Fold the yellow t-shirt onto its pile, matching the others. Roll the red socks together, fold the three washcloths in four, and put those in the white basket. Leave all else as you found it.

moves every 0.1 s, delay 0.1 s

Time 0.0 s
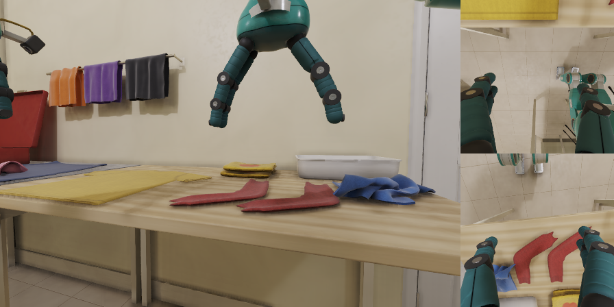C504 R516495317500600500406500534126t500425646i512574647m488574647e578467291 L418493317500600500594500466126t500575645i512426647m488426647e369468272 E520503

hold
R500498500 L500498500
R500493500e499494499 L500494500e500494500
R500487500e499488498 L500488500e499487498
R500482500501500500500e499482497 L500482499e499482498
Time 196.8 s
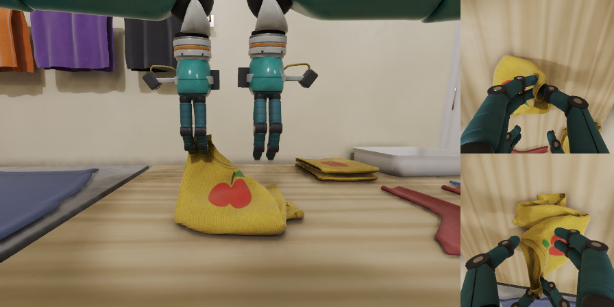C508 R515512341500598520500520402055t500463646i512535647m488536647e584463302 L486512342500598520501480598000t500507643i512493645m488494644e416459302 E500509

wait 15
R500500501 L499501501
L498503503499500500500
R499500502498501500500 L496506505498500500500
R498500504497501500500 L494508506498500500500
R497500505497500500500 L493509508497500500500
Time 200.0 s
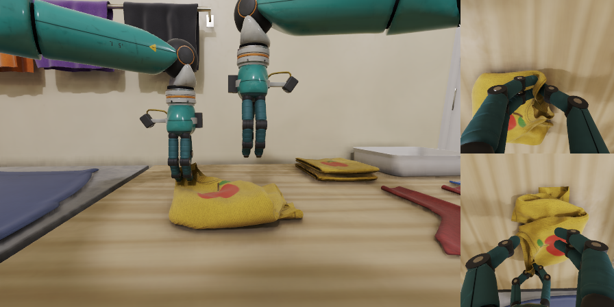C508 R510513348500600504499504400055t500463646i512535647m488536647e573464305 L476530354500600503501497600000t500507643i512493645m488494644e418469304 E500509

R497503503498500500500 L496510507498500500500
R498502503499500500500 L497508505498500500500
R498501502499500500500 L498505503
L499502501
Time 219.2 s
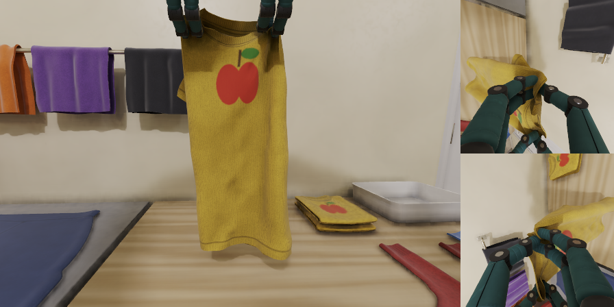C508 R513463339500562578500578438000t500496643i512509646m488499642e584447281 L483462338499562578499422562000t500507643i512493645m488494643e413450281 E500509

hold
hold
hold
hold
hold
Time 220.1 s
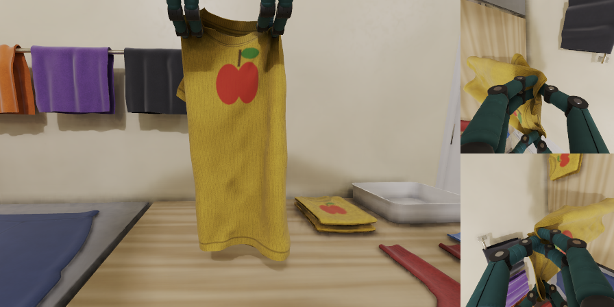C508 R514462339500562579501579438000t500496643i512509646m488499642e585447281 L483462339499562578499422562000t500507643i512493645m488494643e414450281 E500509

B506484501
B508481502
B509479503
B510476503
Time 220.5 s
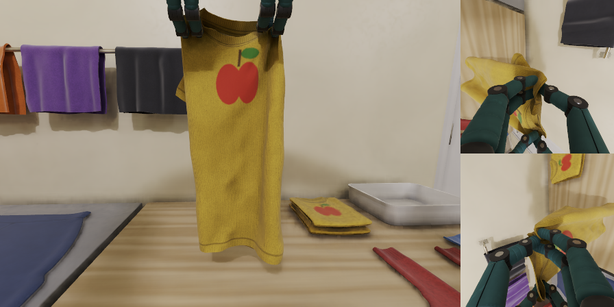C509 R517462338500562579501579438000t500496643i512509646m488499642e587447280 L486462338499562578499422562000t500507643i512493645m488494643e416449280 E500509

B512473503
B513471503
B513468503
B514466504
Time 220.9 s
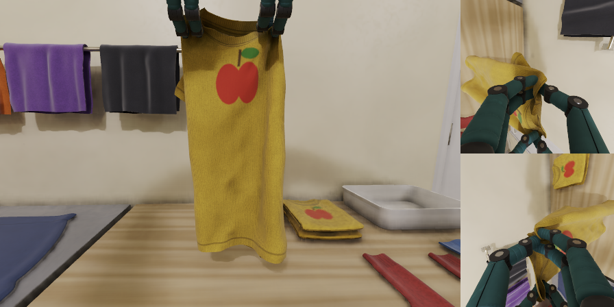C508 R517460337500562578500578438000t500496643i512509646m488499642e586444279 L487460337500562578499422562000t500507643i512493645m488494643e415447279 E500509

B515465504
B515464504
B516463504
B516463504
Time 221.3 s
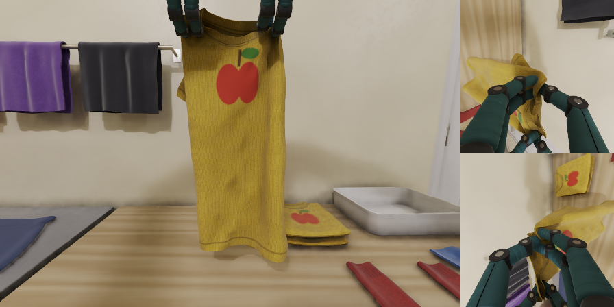C509 R516462338500562578500578438000t500496643i512509646m488499642e584447279 L485462338500562578499422562000t500507643i512493645m488494643e413449280 E500509

B516462504
B516461504
B517462504
B516463504
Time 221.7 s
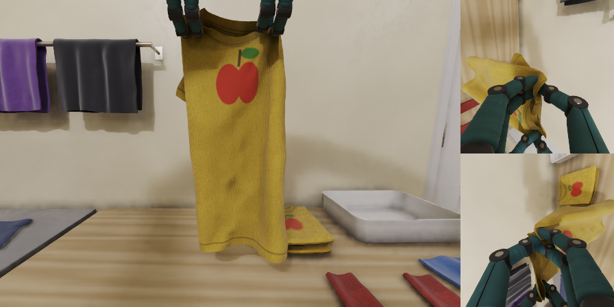C508 R519460333501562578500578438000t500496643i512509646m488499642e587444274 L488460333500562578500422562000t500507643i512493645m488494643e416447276 E500509

B516463504
L499500500 B515464504
B514466504
B514468504
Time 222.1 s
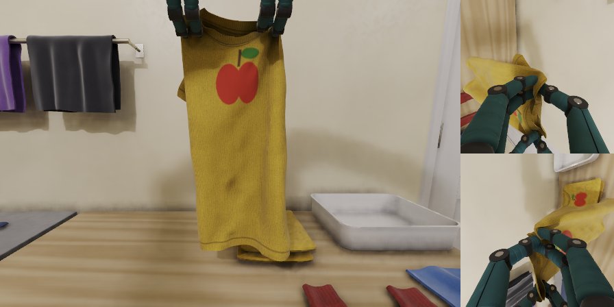C509 R517460338500562578501578438000t500496643i512509646m488499642e586445279 L486460337499562578499422562000t500507643i512493645m488494643e415447279 E500509

B513469503
B512472503
B511474503
B510477502
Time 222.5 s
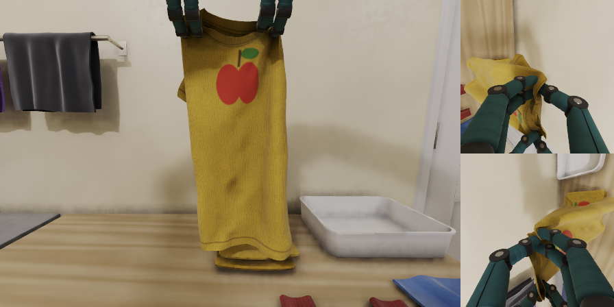C509 R518462337501562578499578438000t500496643i512509646m488499642e586446278 L487461338501562578500422562000t500507643i512493645m488494643e415449281 E500509

B508480502
B507483502
B506486502
B505490501
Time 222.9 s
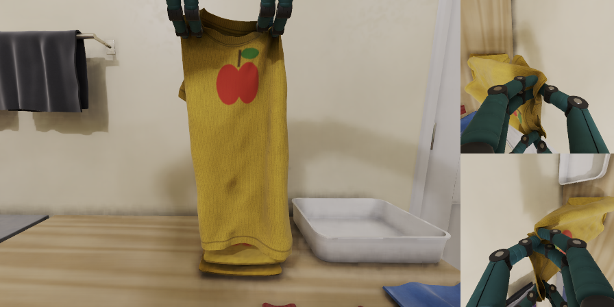C509 R518460338500562578500578438000t500496643i512509646m488499642e588445280 L488460338500562578499422562000t500507643i512493645m488494643e417447280 E500509

B503493501
B501496500
hold
hold
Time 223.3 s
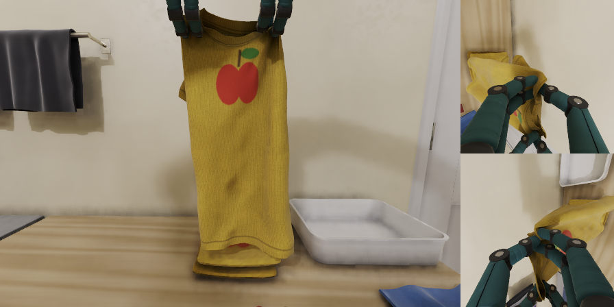C508 R516460334500562578500578438000t500496643i512509646m488499642e587445276 L486460334499562578499422562000t500507643i512493645m488494643e416447276 E500509

hold
hold
hold
hold
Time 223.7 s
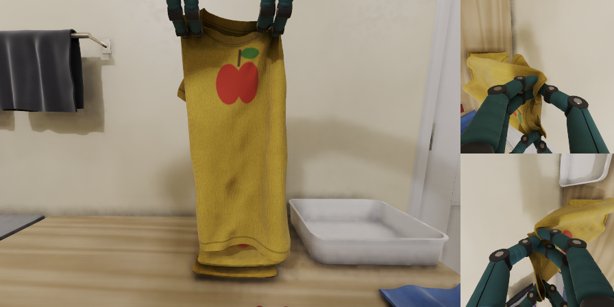C508 R516460334500562578500578438000t500496643i512509646m488499642e587445276 L486460334499562578499422562000t500507643i512493645m488494643e416447276 E500509

hold
hold
hold
hold
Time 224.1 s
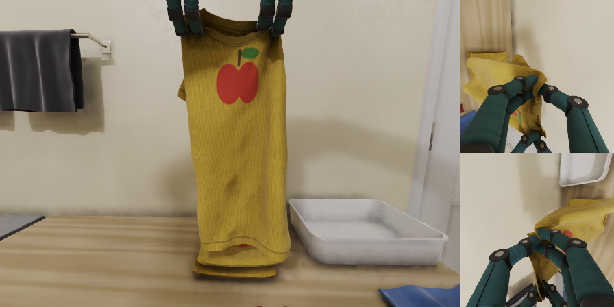C508 R516460334500562578500578438000t500496643i512509646m488499642e587445277 L486460334499562578499422562000t500507643i512493645m488494643e416447276 E500509

hold
hold
hold
hold
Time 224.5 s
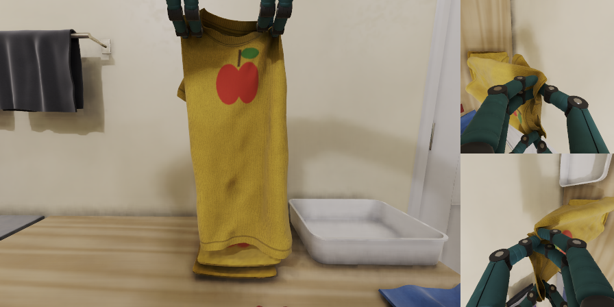C508 R516460334500562578500578438000t500496643i512509646m488499642e587445277 L485460334499562578499422562000t500507643i512493645m488494643e416447276 E500509

hold
hold
hold
hold
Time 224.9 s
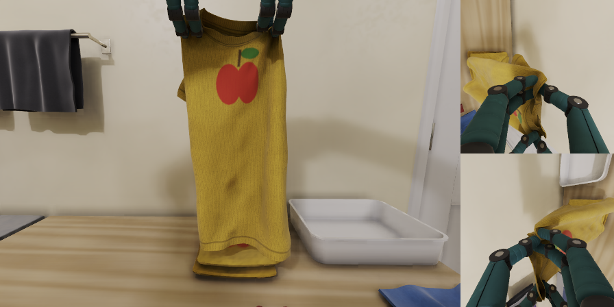C508 R516460334500562578500578438000t500496643i512509646m488499642e587445277 L486460334499562578499422562000t500507643i512493645m488494643e416447276 E500509

hold
hold
hold
hold
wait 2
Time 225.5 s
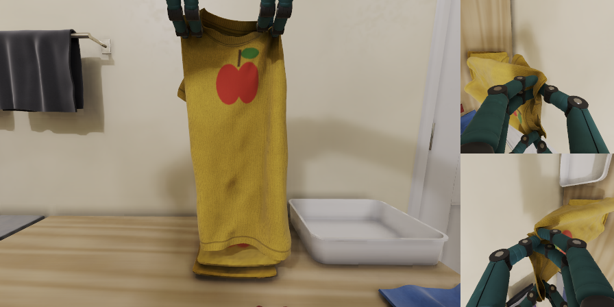C508 R516460334500562578500578438000t500496643i512509646m488499642e587445277 L486460334499562578499422562000t500507643i512493645m488494643e416447276 E500509

hold
R500500501 L500500501
R499499503 L499500503
R499499506501500500500 L499499506501500500500
R498499507502500500500 L498499508502500500500
R498499510502500500500 L498499510502500500500
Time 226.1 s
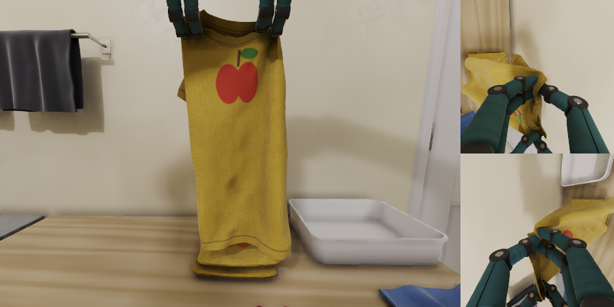C508 R516460336500561579500579439000t500496643i512509646m488499642e586445277 L485460336499561579499421561000t500507643i512493645m488494643e416447276 E500509

R498498512502500500500 L497498512502500500500
R498498514503500500500 L498498514503500500500
R497497516503500500500 L497498516504500500500
R497497517503500500500 L497498517504500500500
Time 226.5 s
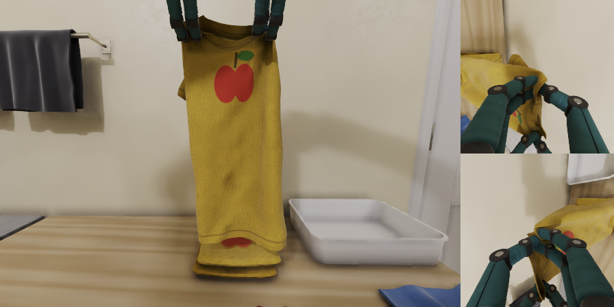C508 R515459342500558581500581442000t500496643i512509646m488499642e585445277 L484459342499558581499419558000t500507643i512493645m488494643e416448277 E500509

R497498517504500500500 L497498517503500500500
R498499517504500500500 L498498516503500500500
R498499517503499500500 L498498517504500500500
R499498517503499500500 L498499517504500500500
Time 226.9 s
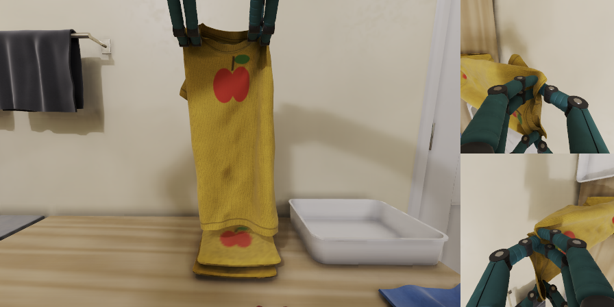C508 R514458349500554584501584446000t500496643i512509646m488499642e582446279 L483458349499554584499416554000t500507643i512493645m488494643e416449277 E500509

R499499517504500501500 L499500517503500500500
R499500517504500501500 L499500517503500500500
R499500517503500500500 L499500517503500500500
R499500517503500500500 L499500517504501500500
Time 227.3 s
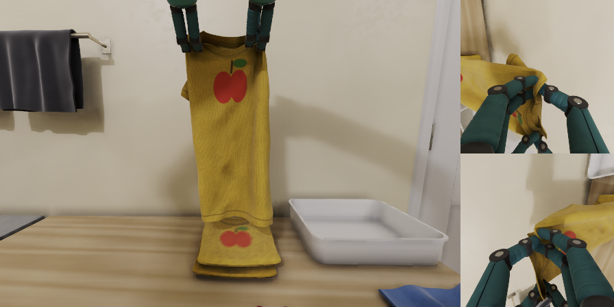C508 R513458357499550587500587450000t500496643i512509646m488499642e581448280 L482458357499551586499414551000t500507643i512493645m488494643e417451278 E500509

R499500517503500500500 L499500517504501500500
R500500517503500500500 L499500517503500500500
R500500517504500500500 L500500517503500500500
R500500517503500500500 L500501517503500500500
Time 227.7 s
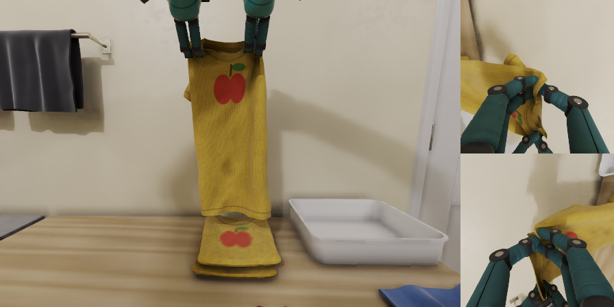C508 R513458365500546589500589454000t500496643i512509646m488499642e578449281 L482458365500546589500411546000t500507643i512493645m488494643e419453279 E500509

R500501517503500500500 L499501517503500500500
R499500518503500500500 L499501517503500500500
R500501518503500500500 L500502517503500500500
R500501517504500500500 L500501518504500500500
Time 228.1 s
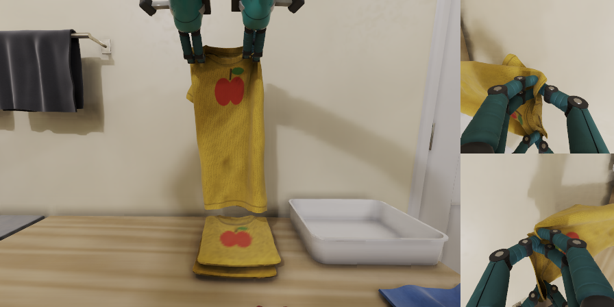C508 R512458373500543590500590457000t500496643i512509646m488499642e575451282 L482458372500543590500410543000t500507643i512493645m488494643e421454280 E500509

R501502517503500500500 L500501518504500500500
R501502516503500500500 L501502516503500500500
R500502514503500500500 L500501514502500500500i500512495
R500501511 L500501511502500500500
